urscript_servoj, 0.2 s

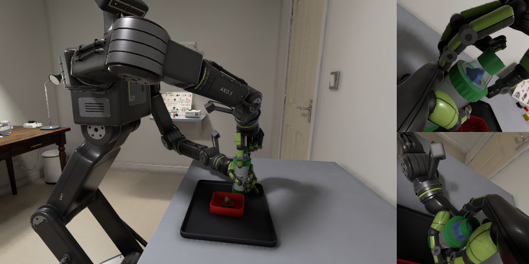R joints 96 43 -110 96 116 -41 -37, 482 -106 119, -1 1 -100, 24 97 1, 68, tips 15 5 124, 24 88 126, 7 88 126, -10 40 66, -22 39 60. L joints 20 7 -49 84 16 -9 88, 490 -150 62, 10 -98 -15, -99 -10 0, 2, tips 12 -31 121, 20 -49 124, 4 -46 121, -13 -48 122, -28 -85 110. Torso joints 444. Base. Camera 434 -788 345, -13 97 -20, 99 14 0
servoj([1.6677, 0.7493, -1.9282, 1.6789, 2.0182, -0.7088, -0.6464]) # right
rq_move(73) # right
set_thumb([0.015, 0.005, 0.124]) # right
set_index([0.024, 0.088, 0.126]) # right
set_middle([0.007, 0.088, 0.126]) # right
set_ring([-0.010, 0.040, 0.066]) # right
set_little([-0.022, 0.039, 0.060]) # right
servoj([0.3472, 0.1279, -0.8604, 1.4616, 0.2776, -0.1504, 1.5423]) # left
rq_move(250) # left
set_thumb([0.012, -0.031, 0.121]) # left
set_index([0.020, -0.049, 0.124]) # left
set_middle([0.004, -0.046, 0.121]) # left
set_ring([-0.013, -0.048, 0.122]) # left
set_little([-0.028, -0.085, 0.110]) # left
set_torso([0.444])
set_base([0.000, 0.000, 0.0000])

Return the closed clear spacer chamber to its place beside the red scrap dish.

servoj([1.5445, 0.6763, -1.7527, 1.4827, 2.1683, -1.0231, -1.1180]) # right
rq_move(75) # right
set_ring([-0.010, 0.040, 0.065]) # right
set_little([-0.021, 0.039, 0.059]) # right
servoj([0.3478, 0.1282, -0.8624, 1.4560, 0.2799, -0.1430, 1.5433]) # left
rq_move(255) # left
set_thumb([0.012, -0.038, 0.120]) # left
set_index([0.020, -0.036, 0.118]) # left
set_middle([0.004, -0.047, 0.121]) # left
set_little([-0.027, -0.085, 0.110]) # left
